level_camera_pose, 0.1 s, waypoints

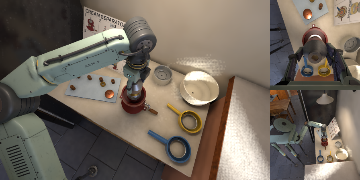R 19 459 252, 0 100 0, 58 0 81, 67. Base. Camera 690, 4 90 44, 100 -4 0
R505615313500600500558500581067 B500500500

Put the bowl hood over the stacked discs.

R505625313500600500558500581059
